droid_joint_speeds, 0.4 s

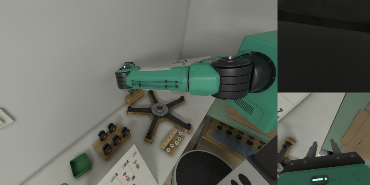R joints 73 48 -107 116 -115 69 102, 453 -207 167, 0 0 -100, -45 -89 1, 47. L joints 70 47 -91 63 84 -69 45, 684 447 166, 1 0 -100, 47 -88 0, 42. Torso joints 806. Base. Camera -168 610 852, 74 -19 -65, -30 -95 -5

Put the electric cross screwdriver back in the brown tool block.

[0.00, 0.00, 0.00, 0.00, 0.00, 0.00, 0.00, 0.57, -0.01, 0.00, 0.00, 0.00, 0.00, 0.01, 0.00, 0.71, 0.000, 0.000, 0.000, 0.000]
